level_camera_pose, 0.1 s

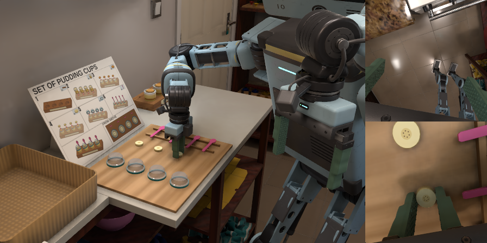R 0 676 1177, 0 100 1, 48 -1 88, 27. L 209 335 557, 0 100 0, -51 0 86, 110. Base. Camera 1560, 1 43 90, 100 -2 0
R500669544500600501548499588027 L552584389500600500449500586110 B500500500

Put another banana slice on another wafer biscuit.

R500666545500600501548499588026
